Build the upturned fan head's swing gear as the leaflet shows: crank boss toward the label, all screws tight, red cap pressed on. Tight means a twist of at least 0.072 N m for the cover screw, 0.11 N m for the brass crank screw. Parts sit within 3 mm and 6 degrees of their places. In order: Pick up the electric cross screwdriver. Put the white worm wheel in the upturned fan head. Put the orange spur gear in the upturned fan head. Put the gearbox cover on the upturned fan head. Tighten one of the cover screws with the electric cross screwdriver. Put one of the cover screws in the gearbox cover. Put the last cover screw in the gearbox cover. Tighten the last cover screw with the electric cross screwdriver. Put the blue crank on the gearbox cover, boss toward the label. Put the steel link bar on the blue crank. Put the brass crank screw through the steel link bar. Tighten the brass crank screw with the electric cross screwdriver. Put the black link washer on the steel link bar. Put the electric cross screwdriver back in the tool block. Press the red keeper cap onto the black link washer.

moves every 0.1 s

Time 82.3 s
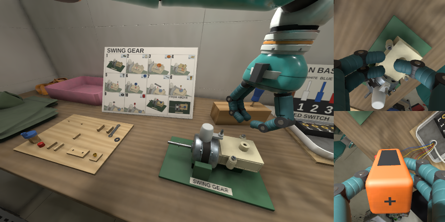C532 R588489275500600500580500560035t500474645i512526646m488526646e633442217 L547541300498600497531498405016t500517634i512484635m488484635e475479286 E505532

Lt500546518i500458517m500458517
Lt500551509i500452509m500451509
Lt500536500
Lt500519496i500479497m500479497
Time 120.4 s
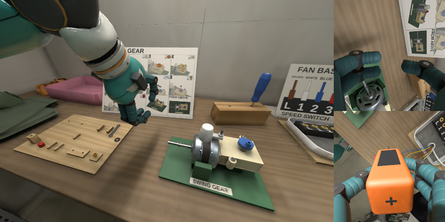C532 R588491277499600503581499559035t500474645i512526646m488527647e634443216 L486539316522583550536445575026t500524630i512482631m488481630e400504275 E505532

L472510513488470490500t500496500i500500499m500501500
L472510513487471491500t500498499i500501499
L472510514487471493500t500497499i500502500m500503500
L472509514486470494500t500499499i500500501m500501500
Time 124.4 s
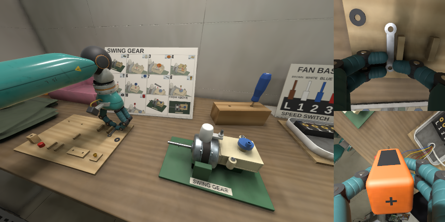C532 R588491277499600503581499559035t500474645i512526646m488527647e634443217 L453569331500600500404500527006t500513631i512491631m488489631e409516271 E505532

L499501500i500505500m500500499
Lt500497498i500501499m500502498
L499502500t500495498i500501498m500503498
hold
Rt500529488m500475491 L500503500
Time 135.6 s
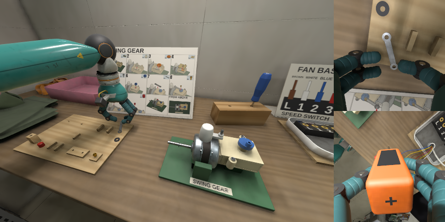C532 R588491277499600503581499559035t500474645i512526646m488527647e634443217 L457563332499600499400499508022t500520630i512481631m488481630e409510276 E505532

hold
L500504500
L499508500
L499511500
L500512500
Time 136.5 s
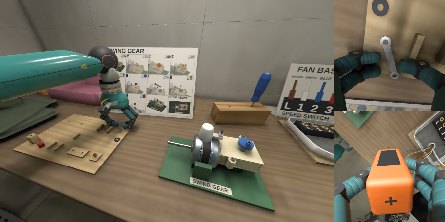C532 R588491277499600503581499559035t500474645i512526646m488527647e634443217 L457570332499600499400499508022t500520630i512481631m488481630e409512275 E505532

hold
Lt500494500i500505500m500505500
L499500500
Lt500494500i500505500
Li500505500m500505500
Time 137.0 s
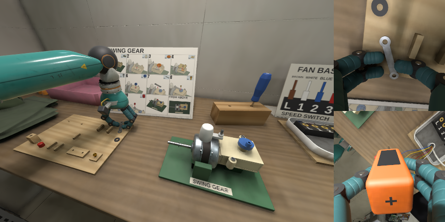C532 R588491277499600503581499559035t500474645i512526646m488527647e634443217 L456569332499600499400499508013t500515630i512485631m488485630e409512275 E505532

Lt500497500i500505500m500505500
Lt500497500i500505500m500505500
L500501500t500496500i500505500m500505500
L500502500t500496499i500505500m500505500
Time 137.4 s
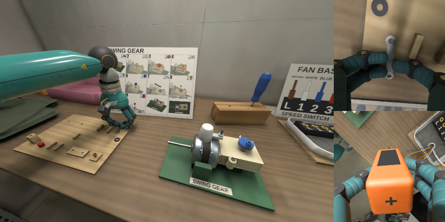C532 R588491277499600503581499559035t500474645i512526646m488527647e634443217 L456569332499600499400500508005t500512630i512490631m488490631e409512275 E505532

L500503500t500500498i500501499m500501499
Lt500498497i500502498m500502498
Lt500497497
hold
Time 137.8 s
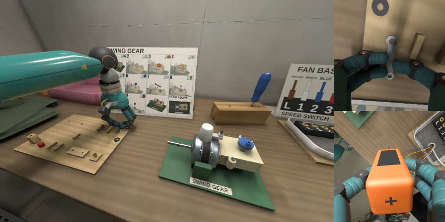C532 R588491277499600503581499559035t500474645i512526646m488527647e634443217 L456570332500600499400500508005t500513629i512491630m488491630e409512275 E505532

Lt500497499
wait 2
L500495500
L500488500500502500500
L500479500501513500500
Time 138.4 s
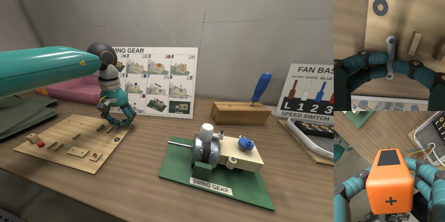C532 R588491277499600503581499559035t500474645i512526646m488527647e634443217 L456566332499600499401500512005t500512629i512491630m488491630e409511275 E505532

L500474499500524500500
L500473499500531500500
L502475499500535500500
L505479498499536500500
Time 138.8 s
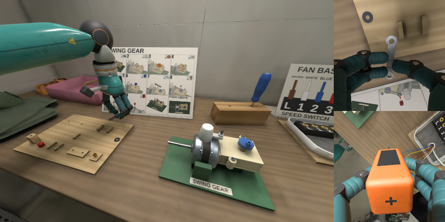C532 R588491277499600503581499559035t500474645i512526646m488527647e634443217 L457555332499600500417500556005t500512629i512491630m488491630e406504278 E505532

L509481496499536500500
L512484493500535500500
L515487492500535500500
L518490491499535500500
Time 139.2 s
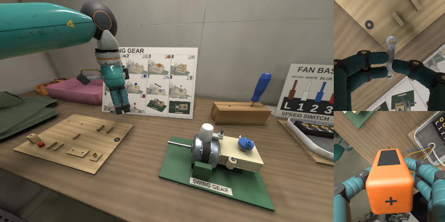C532 R588491277499600503581499559035t500474645i512526646m488527647e634443217 L463549329499600499457500590005t500512629i512491630m488491630e406499281 E505532

L521491490499535499500
L522492489500536499500
L522492489500536500500
L522492490500535500500
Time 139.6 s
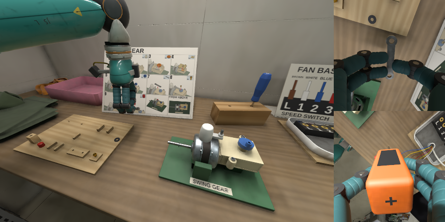C532 R588491277499600503581499559035t500474645i512526646m488527647e634443217 L472545324499600499510501600005t500512629i512491630m488491630e410496284 E505532

L521492490500535500500
L521492489500535499500
L522491489500535499500e513496506
L521492489499535500500e514496506
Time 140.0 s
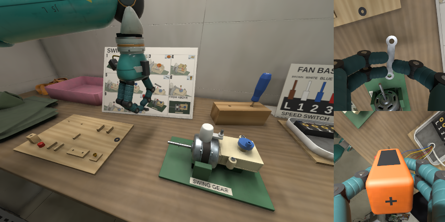C532 R588491277499600503581499559035t500474645i512526646m488527647e634443217 L481542319500600499558501581005t500512629i512491630m488491630e414493287 E505532

L522492489500536500500e514494507
L522493490500536500500e514493506
L522493490500535499500e515493506
L521493489500535499500e515493506
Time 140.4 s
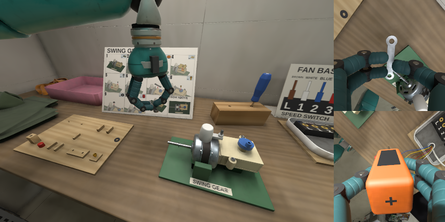C532 R588491277499600503581499559035t500474645i512526646m488527647e634443216 L491538315500600499592500540005t500512629i512491630m488491630e421490290 E505532

L521494489500535500500
L522494489500535500500
L522494489500535499500
L522495489500536499500
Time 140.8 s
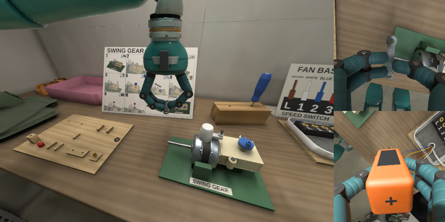C532 R588491277499600503581499559035t500474645i512526646m488527647e634443217 L500536310500600499599500488005t500512629i512491630m488491630e428487292 E505532

L522496489500536500500
L522497489500535500500
L522497489500535500500
L522497489500535499500
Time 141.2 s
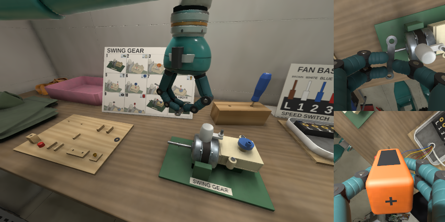C532 R588491277499600503581499559035t500474645i512526646m488527647e634443217 L510534305499600499579500439005t500512629i512491630m488491630e436484293 E505532

L523497489500535499500
L522499489500536500500
L523499489500536500500
L523499488500535499500e521499499
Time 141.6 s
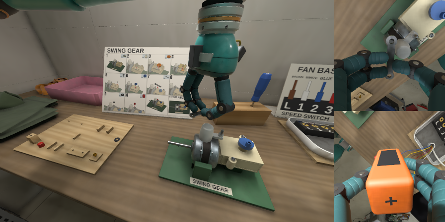C532 R588491277499600503581499559035t500474645i512526646m488527647e634443217 L520534300499600499537499407005t500512629i512491630m488491630e445481294 E505532

L523499488501535499500
L522500489501535499500
L522500489500536500500
L522503489500536500500
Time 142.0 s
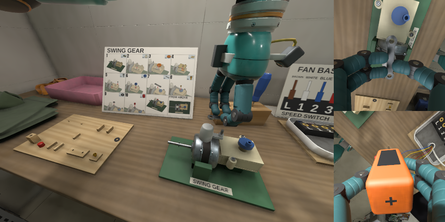C532 R588491277499600503581499559035t500474645i512526646m488527647e634443217 L530534296500600499484499401005t500512629i512491630m488491630e454480293 E505532

L522506489500533499500m500503498
L516511492500524499500
L508514496500514500500
L503510498500506500500
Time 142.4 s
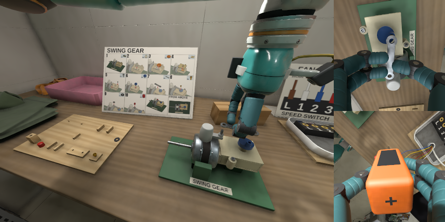C532 R588491277499600503581499559035t500474645i512526646m488527647e634443217 L535538293500600499456499410005t500512630i512491630m488491630e461480292 E505532

L501504499
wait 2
L500500500500500500500
L499501501498500501500
L499503501497500502500
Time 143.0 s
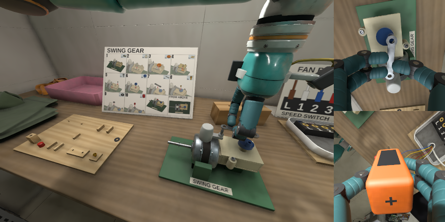C532 R588491277499600503581499559035t500474645i512526646m488527647e634443217 L536539293499600498454498411005t500512630i512491630m488491630e461481291 E505532

L500504500496500502500
L500505500497501502500
L500505500
L500505500
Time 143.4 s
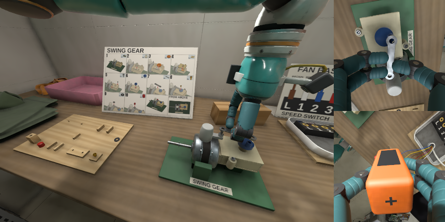C532 R588491277499600503581499559035t500474645i512526646m488527647e634443217 L535541293497600494454493412005t500512630i512491630m488491630e463482291 E505532

L500505500
L500505500
L500505500
L500505500
